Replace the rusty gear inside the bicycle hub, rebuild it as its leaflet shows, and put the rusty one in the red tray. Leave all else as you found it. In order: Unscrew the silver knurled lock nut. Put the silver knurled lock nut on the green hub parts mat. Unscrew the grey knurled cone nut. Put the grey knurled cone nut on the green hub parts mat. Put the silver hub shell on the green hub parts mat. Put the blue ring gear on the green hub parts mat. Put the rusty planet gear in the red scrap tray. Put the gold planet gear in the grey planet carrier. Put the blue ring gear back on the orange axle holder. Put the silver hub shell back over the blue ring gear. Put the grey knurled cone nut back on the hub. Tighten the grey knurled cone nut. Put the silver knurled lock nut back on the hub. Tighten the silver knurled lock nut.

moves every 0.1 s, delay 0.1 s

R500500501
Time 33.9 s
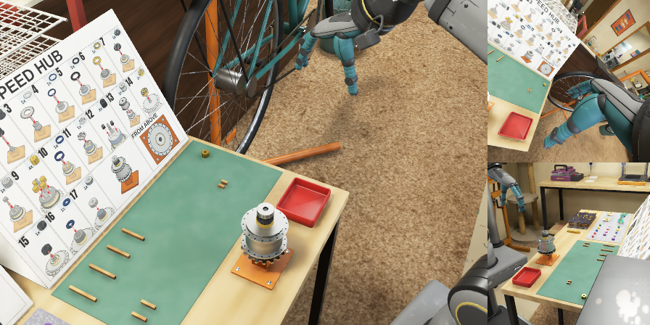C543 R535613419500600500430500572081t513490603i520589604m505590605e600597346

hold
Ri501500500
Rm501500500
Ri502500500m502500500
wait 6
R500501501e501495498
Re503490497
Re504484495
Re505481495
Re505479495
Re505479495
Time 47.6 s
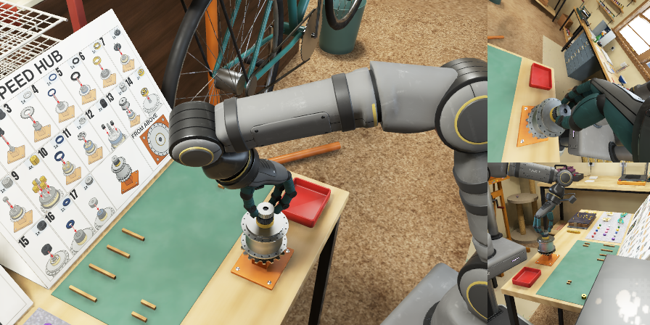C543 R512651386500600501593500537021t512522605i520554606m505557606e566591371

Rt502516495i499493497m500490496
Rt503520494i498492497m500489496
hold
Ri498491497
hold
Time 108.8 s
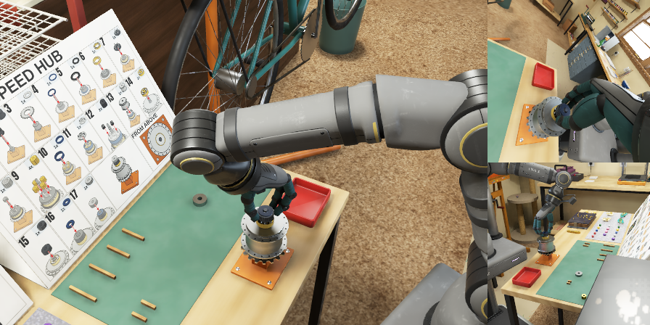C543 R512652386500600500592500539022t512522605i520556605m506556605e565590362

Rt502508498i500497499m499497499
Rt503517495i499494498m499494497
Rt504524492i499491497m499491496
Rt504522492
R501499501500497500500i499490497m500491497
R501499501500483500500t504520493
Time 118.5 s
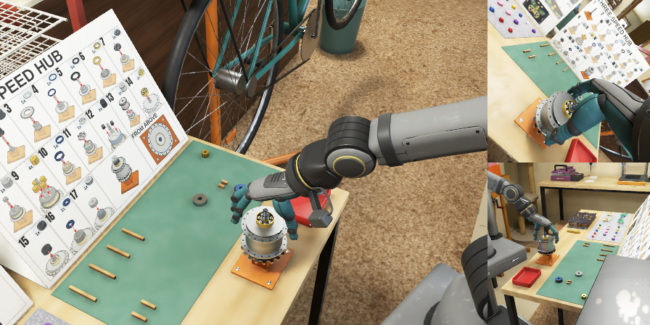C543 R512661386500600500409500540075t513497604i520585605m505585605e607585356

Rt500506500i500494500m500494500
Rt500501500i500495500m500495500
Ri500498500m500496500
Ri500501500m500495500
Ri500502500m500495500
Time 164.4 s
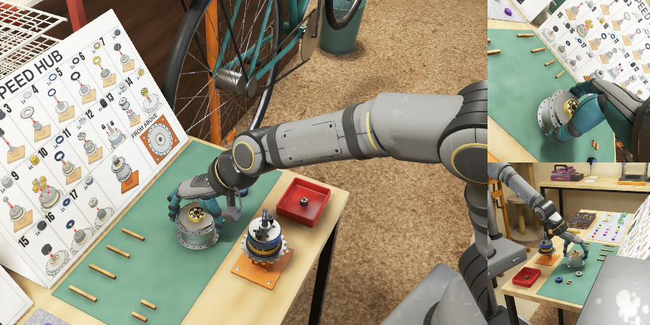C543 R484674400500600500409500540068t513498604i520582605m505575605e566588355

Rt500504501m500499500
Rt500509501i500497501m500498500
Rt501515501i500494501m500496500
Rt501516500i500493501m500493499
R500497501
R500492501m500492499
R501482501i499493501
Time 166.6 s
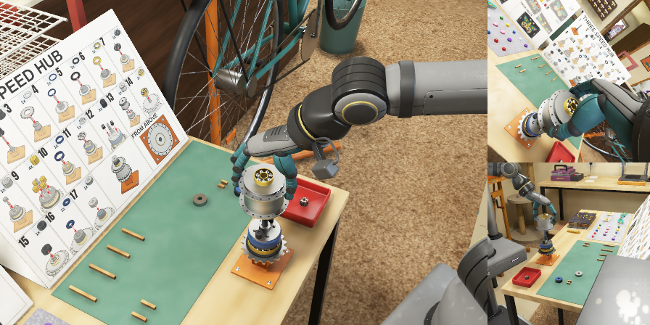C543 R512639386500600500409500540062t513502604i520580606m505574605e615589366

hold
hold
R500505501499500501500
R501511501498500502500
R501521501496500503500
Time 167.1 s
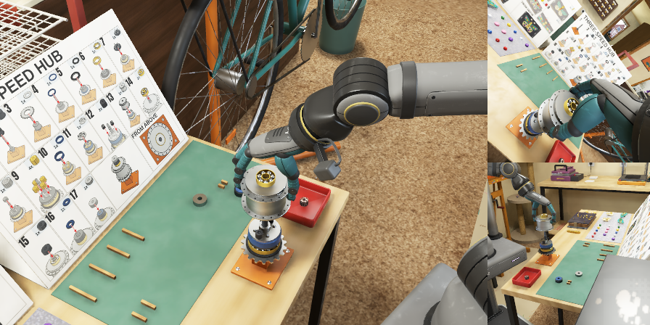C543 R512639386500600500408500540062t512503604i520580606m505574605e615589366

R502527501496500503500
R501531501
R501530501498500501500
R500525501
R500520501
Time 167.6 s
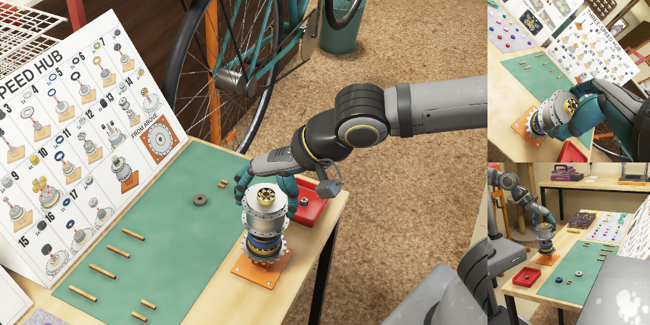C543 R513651386497600495408499540062t512503604i520580606m505574605e615588365

R500516501
R500515501
R500514501t501513501i499494501
R500514501
R500513501
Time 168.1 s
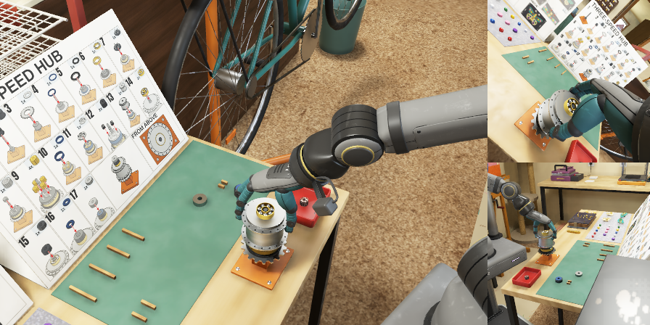C543 R513658386497600495408499540063t512502604i520580606m505574605e612587365

R500512501
R500508501
hold
R500501500
hold
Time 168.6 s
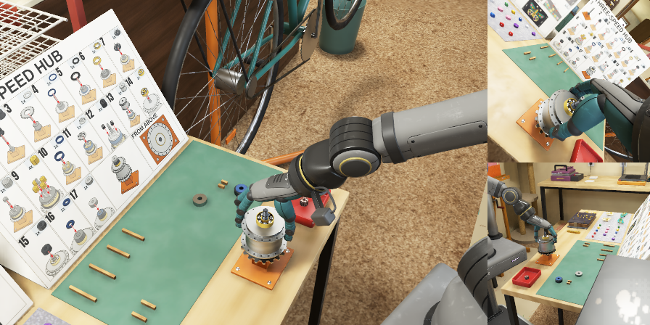C543 R513662386496600495409499540063t512502605i520580606m505574605e611587364

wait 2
R500501501t500507500i500497500m500496500
Rt500499500i500499500m500499500
R500502501i500501500m500501500
Rt500499500i500502500m500502500
Rt500499500i500502500m500503500
Rt500498500i500502500m500503500
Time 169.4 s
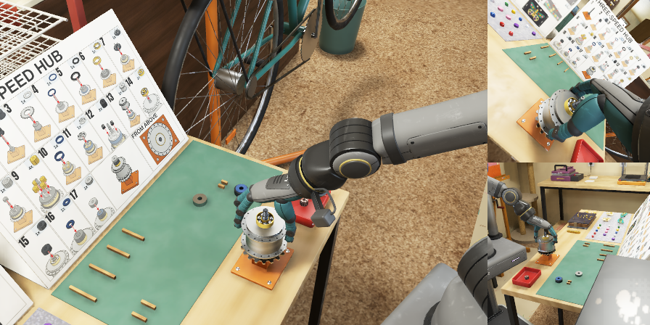C543 R513662386496600495409499540068t512499605i520583605m505577605e611587364

Rt500491499i500504500m500512500
Rt500490499i500506499m500512500
hold
hold
hold
R500492501
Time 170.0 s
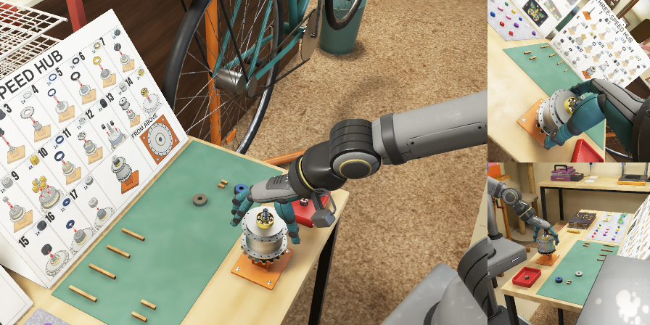C543 R513662386496600495409499540081t512489603i520590604m505589605e610587364

R500482501i500499500
R500469501e514506506
R500460501t500507501i500497501m500497500e515507508
R499462502500497500500t500513501i500494500m500491500
R498471506500492500500t500516501i500490500m500488500
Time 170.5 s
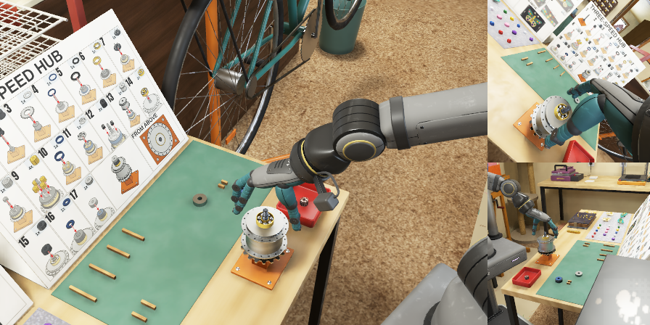C543 R513651386496600495408498540078t512495604i520584606m505586605e615589366

R496489514501482500500t500513500m500488500
R494505524501471500500t500513500i500490499m500488500
R491519535502459500500t500507500i500489500m500488500e487520563
R489529543502449500500t500508500i500488500m500488500e481537583
R487537547502442500500t501506500i500499500m501500500e472554593
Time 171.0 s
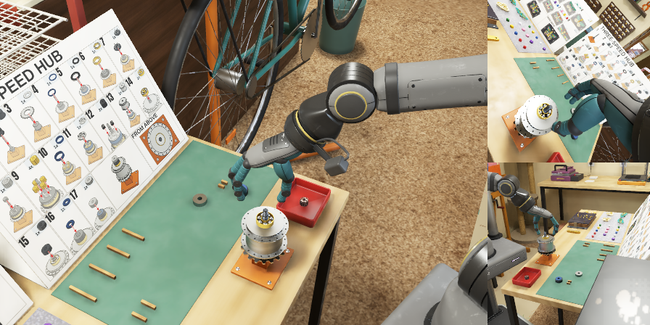C543 R510651395498600496400498499043t512512604i520567605m505567605e613595384

R487542549502439499500t501511499i500499500m500499500e461567588
R487543549503438500500t500502500i500497500m500498500
R487542549503438500500t500501500
R487538547503440501500t500497501i500498500m500498500
R488533544502445501500t500498500i500499500m500498500
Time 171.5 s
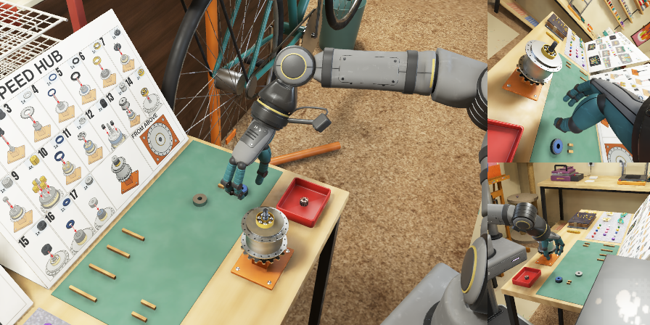C543 R505668416501600498436499423034t513517604i520563606m505564605e594622413

R490525536502456501500e435533505
R493516527502467501500t500499500e448518496
R496507516502481501500e468506494
Re484500496
hold
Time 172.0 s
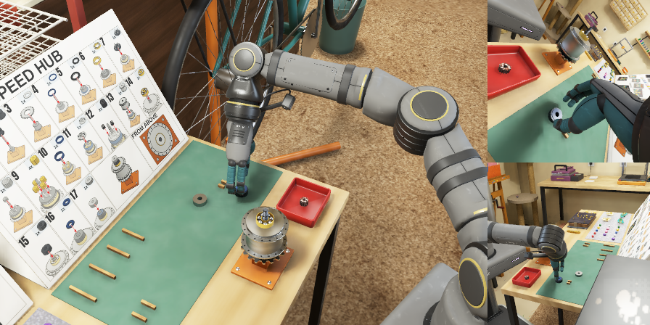C543 R503675426500600500476500403035t513515605i520563606m505563605e574631414

hold
hold
R500499501500500500500
hold
hold
hold
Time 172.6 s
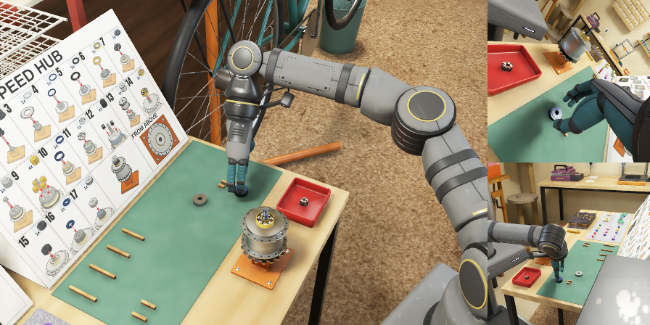C543 R503675427500600500476500403035t513515605i520563606m505563605e574631414

R501506500
R501513499
R501517500
R501515500t500503500i500497500m500497500
R501510500t500505500i500494500m500495500e501501501
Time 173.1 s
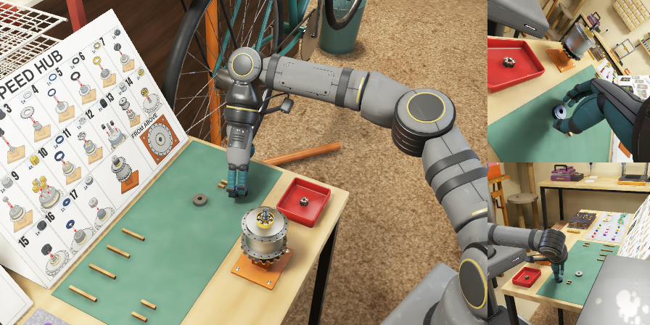C543 R503679426500600500476500403034t513516605i520563606m505562605e574632415

Rt500505500e500498500
R500502500t500505500i500494500m500495500
R500500500t500504500i500494500m500495500
Rt500504500i500494500m500495500
Rt500502500i500499500m500495500
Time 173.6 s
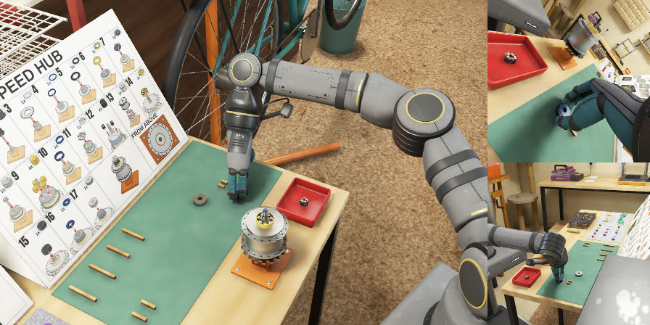C543 R503681426500600500476500403021t513521605i520555606m505555605e574632415

Rt500503499i500498499m500499499
Rt501508498i499496499m500498499
Rt501512497i499494498m500496498
Rt501509498i499495499m500497499
R500497500t501509498i499494499m500496499
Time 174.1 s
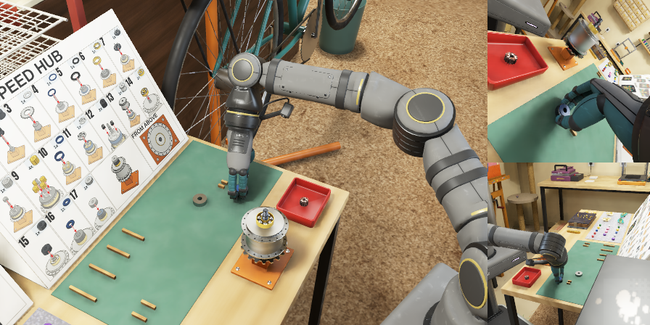C543 R503681426500600500476500403019t513523604i520554606m505555605e574632415

R500492500
R501484499500498500500i499494498m500495498
R501474496500495500500t501510498
R503464490500492500500
R504455482500490500500t501511497
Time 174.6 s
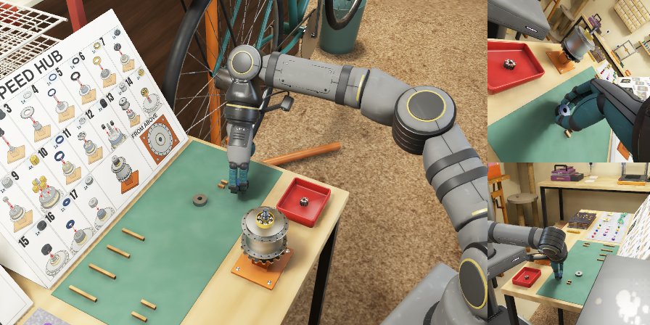C543 R503674425500600500480500402019t513522605i520554605m505554605e573629414

R507451474500488500500
R508451467500487500500
R510454461500487500500t501512497i499494498
R511459456499487500500t501513497i499493498m500495498
R513464452499486500500
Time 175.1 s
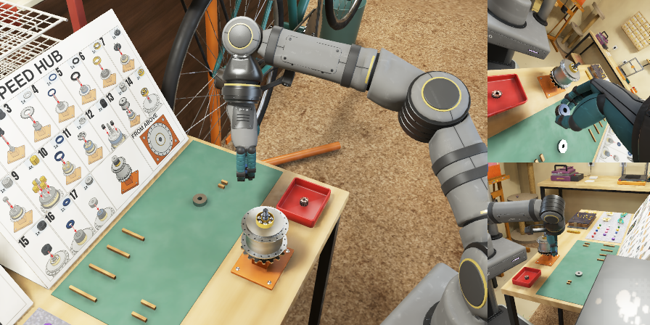C543 R506655412499600501497501400019t513523604i520554605m505554605e576620410

R513471449499486499500
R514478448500487499500
R513486450500488499500
R511492457499490500500e509487494
R508497467499493500500
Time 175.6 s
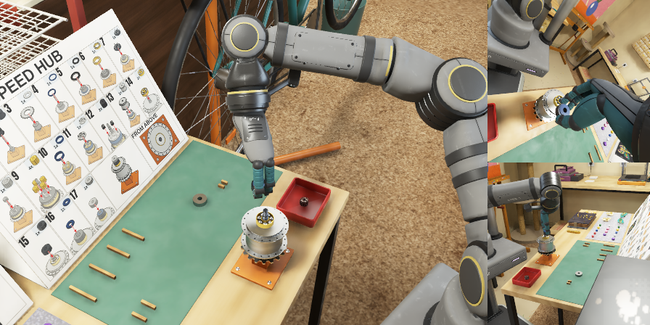C543 R511646393500600501514501401019t513523605i520554605m505554605e580614408

R506499479499496500500
hold
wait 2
R500500500
hold
hold
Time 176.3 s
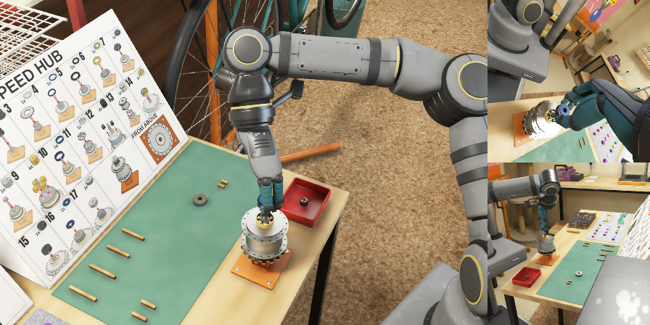C543 R512646386500600500519500402019t513523605i520554605m505554605e581611407

R500502500
R499505500
R499508500
R500510501
R500510501
R501510501
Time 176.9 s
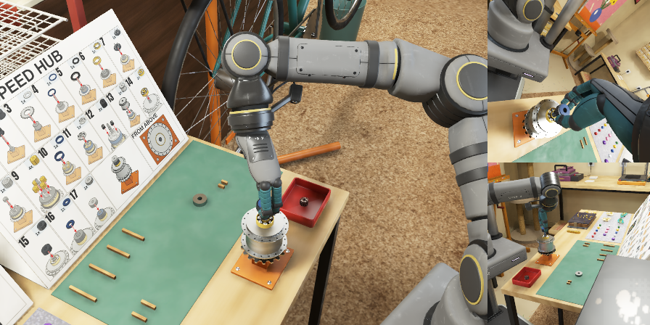C543 R512649386500600500519500402019t513523605i520554605m505554605e581612407

R500509500
R500508500
R500505500
hold
hold
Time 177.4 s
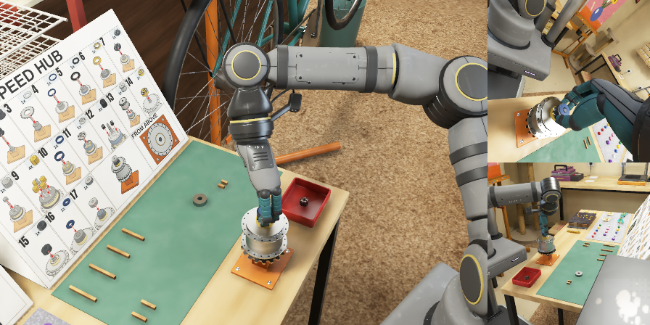C543 R512652386500600500519500402019t513523605i520554605m505554605e582613408

R500501501500517500500t501514496i499492498m500494498
R500501501500535500500t501515496
R500500501500556500500
R500500500500568500500i498492498
R500500500500575500500
